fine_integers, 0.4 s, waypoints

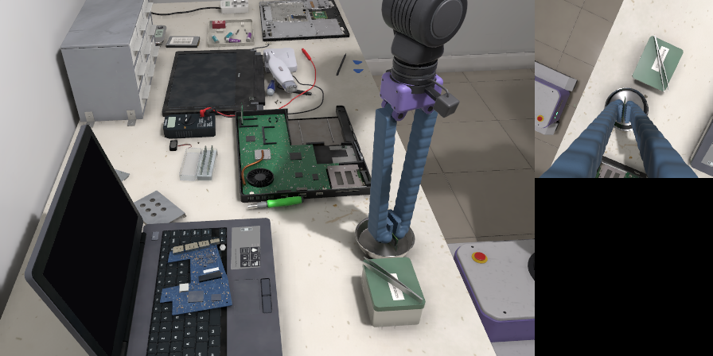R 677 336 54, -1 0 -100, 95 31 -1, 2. Camera 930 1051 748, -3 -78 -62, -100 6 -2
67735,33572,5352,-18500,-25356,89,173

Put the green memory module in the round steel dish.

68600,33814,5269,-18503,-25359,73,0
